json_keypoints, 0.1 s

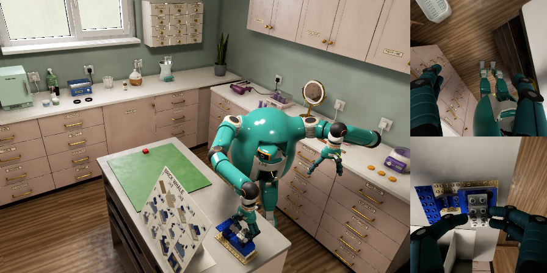R 634 -239 113, 2 1 -100, 80 60 2, 32, tips 0 -25 129, 12 24 129, -12 24 129. L 399 183 267, 0 0 -100, 0 -100 0, 126, tips 0 75 145, 12 -74 147, -12 -74 147. Base. Camera 1511 -511 1105, -86 8 -50, 6 100 5
{"right": {"points": [632.4, -240.8, 233.0, 613.4, -255.1, 112.5, 655.3, -223.6, 113.6], "thumb": [0.0, -25.4, 128.6], "index": [11.5, 24.1, 129.1], "middle": [-11.5, 24.1, 129.1]}, "left": {"points": [398.9, 184.0, 386.5, 399.1, 110.4, 266.8, 399.0, 256.5, 266.2], "thumb": [0.0, 75.1, 145.4], "index": [11.5, -74.0, 146.6], "middle": [-11.5, -74.0, 146.6]}, "base": [0.0, 0.0, 0.000]}

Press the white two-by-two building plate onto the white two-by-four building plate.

{"right": {"points": [632.1, -241.1, 246.6, 603.0, -262.9, 125.8, 665.0, -216.4, 127.4], "thumb": [0.0, -39.6, 139.1], "index": [11.5, 41.2, 143.1], "middle": [-11.5, 41.3, 143.1]}, "left": {"points": [399.2, 184.0, 385.6, 399.2, 110.4, 266.0, 399.2, 256.5, 265.3]}}
